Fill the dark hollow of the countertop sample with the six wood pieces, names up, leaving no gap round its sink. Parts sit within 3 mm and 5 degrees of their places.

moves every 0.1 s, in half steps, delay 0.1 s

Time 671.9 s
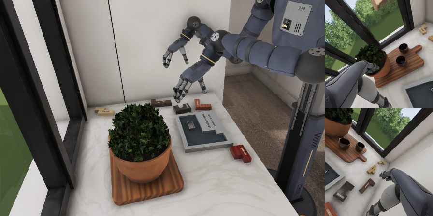C532 R509626563500600500404500471096t515488623i521606624m504606625r487607622l472604602e594626580 L517614457500600500596500529096t515512623i521394624m504394625r487393622l472396602e592567401

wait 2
Li501500500r500511501l500502501
Li502500500m501500500r500542494l502524507
Li502500500m502500500r502563467l506554496
Lr503550448l507561468
Lr502523457l505538455
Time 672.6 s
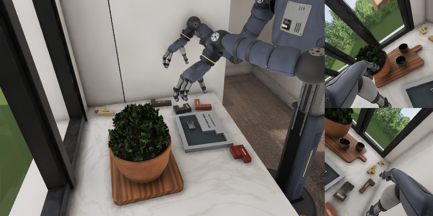C532 R509626563500600500404500471096t515488623i521606624m504606625r487607622l472604602e594626580 L517614457500600500596500529096t515512623i523395624m505394625r488450602l476438605e592567401

Ll501511465
Ll500500486
Lt500499500i500502501m500501500r500499495l500499494
R503504495 L507506499t500495501i500507501m500505500
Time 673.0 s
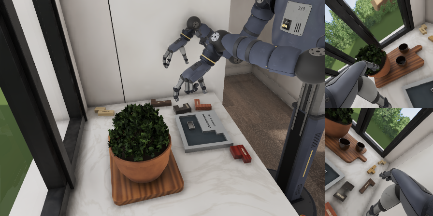C532 R509626563500600500404500471096t515488623i521606624m504606625r487607622l472604602e594626580 L517614457500600500596500529096t515512623i523395624m506394625r490461570l478462563e592567401

R506512487501498503500 L515516496500502500500
R514528476499496506500 L533534492500504500500t500494501m500505500
R524546461497494510500 L553552488500504500500t500495501m500501500l501500499
R535556448496492512500e577518498 L570568485500506500500t500489502i500504501m500504501r500500498l501499498
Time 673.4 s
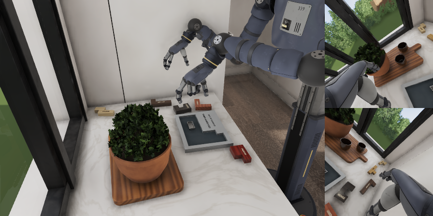C532 R511630559497600499405497469096t515488623i521606624m504606625r487607622l472604602e601629577 L522620456500600500596500527090t515506624i523402625m506399625r490460566l478461560e597571397

R543562441496490513500e585512509 L580580484500508500500t500499500i501500500m500502500r501500500l501500500
R547564441494488513500e585506522 L584584484500508500500t500502500r500500501
R552562441491488509500e580500524 L583586485500506500500t500505499r500500501l500500501
R558556442488486505500 L583586485500506500500i500499500
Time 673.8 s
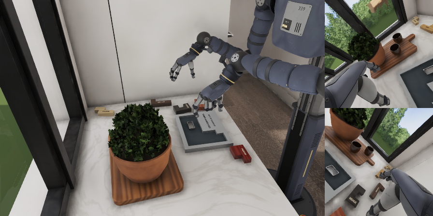C532 R519642548489599496408488463096t515488623i521606624m504606625r487607622l472604602e615630580 L537635453500600500597500523085t515502625i524402626m506402625r490460566l479461559e606577391

R563552444487484503500e570494508 L583586485500508500500
R569546447487482498500e557486533 L582586483500508500500
R574540450485482495500e548484537 L582588483500508500500
R579534454483480489500e546484529 L572586486500506500500
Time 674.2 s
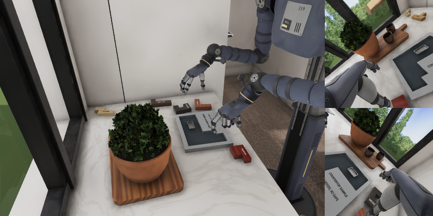C532 R534654534489598485414483452096t515488623i521606624m504606625r487607622l472604602e632628586 L557656449500600500599501517088t515505624i524401626m506402625r490460566l479461560e623586385

R581528458484480488500e541484525 L558582491500506500500
R584522461484480483500e536482527 L538568492
R587516465483478480500e529482528 L521548495
R589508468485478477500 L505526498
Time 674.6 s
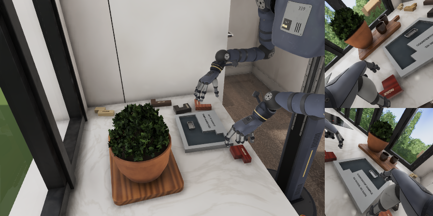C532 R551660525500596474419484444096t515488623i521606624m504606625r487607622l472604602e639625590 L568671447500600500599500513088t515505624i524401626m506402625r490460566l479461560e629591385

R589504473486478475500
R589502473486478473500
R591500474487480471500
R586500476487482471500 L500500500
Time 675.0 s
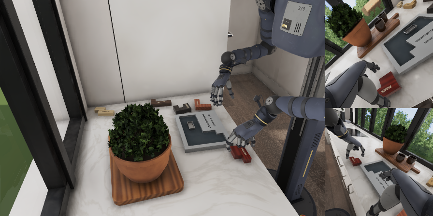C532 R571661518522591465427491432096t515488623i521606624m504606625r487607622l472604602e643621596 L569674447500600500599501513088t515505624i524401626m506402625r490460566l479461560e630592386

R579500476491482473500e513492506
R563500482493486479500e509496500
R541500489495492487500
R521500495497496492500
